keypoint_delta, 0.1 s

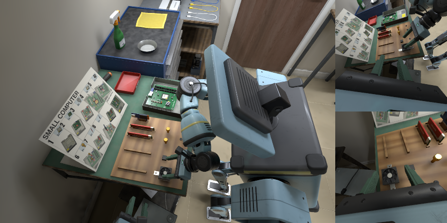R 2 822 291, -72 68 13, 18 0 98, 72. L -90 663 113, 1 58 81, 82 46 -34, 36. Base. Camera 911, 0 81 59, 100 0 0

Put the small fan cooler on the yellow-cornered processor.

R502519487497496500496496500 L500501500500499500500499500 B500500500
